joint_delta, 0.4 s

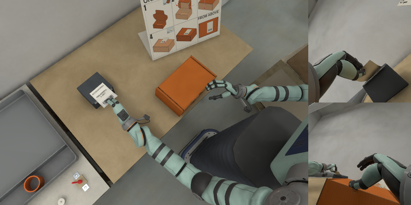R joints -1 28 -44 110 32 19 2, 360 -12 128, 48 80 -36, 59 1 81, 44, tips 13 11 104, 18 68 105, 4 68 105. L joints 20 10 9 70 -12 15 12, 629 318 105, 88 4 -47, -47 -2 -88, 0, tips 13 -35 103, 17 -43 104, 4 -43 104. Torso joints 292. Base. Camera 329 402 858, 21 -27 -94, -69 -72 5

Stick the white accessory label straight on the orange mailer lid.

R500500500499500500500499i500500500m500500500 L441522463691550344568501t501488495i499509496m500504498 B500500500
